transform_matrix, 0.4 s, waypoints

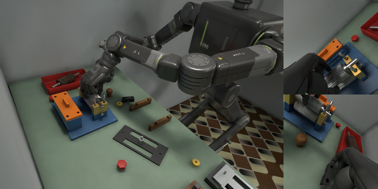R 455 -294 20, -1 8 -100, 99 15 0, 36, tips 15 11 125, 15 80 126, 6 44 74, -10 40 66, -21 39 60. L 575 -99 89, -1 5 -100, -99 -12 0, 23, tips 16 -20 124, 14 -72 126, 6 -45 63, -10 -43 56, -22 -42 51. Base. Camera 725 467 544, -45 -66 -60, -87 47 14
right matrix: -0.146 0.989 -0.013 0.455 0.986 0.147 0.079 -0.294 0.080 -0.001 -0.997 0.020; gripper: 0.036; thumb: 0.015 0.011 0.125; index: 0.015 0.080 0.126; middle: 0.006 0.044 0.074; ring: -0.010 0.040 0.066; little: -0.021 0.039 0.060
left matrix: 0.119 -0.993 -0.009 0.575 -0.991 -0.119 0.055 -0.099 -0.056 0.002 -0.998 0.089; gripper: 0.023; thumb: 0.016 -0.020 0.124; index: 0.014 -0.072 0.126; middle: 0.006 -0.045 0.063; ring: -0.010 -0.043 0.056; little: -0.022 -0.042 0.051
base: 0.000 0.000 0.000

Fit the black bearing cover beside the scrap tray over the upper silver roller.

right matrix: -0.146 0.989 -0.013 0.454 0.986 0.147 0.079 -0.294 0.080 -0.001 -0.997 0.020; gripper: 0.020; thumb: 0.016 0.029 0.123; index: 0.016 0.063 0.124; middle: 0.006 0.044 0.070; ring: -0.010 0.040 0.062; little: -0.020 0.040 0.056
left matrix: 0.092 -0.996 -0.007 0.563 -0.995 -0.092 0.036 -0.100 -0.037 0.004 -0.999 0.130; gripper: 0.043; thumb: 0.015 -0.005 0.125; index: 0.014 -0.088 0.126; middle: 0.006 -0.045 0.069; ring: -0.010 -0.041 0.062; little: -0.021 -0.040 0.056
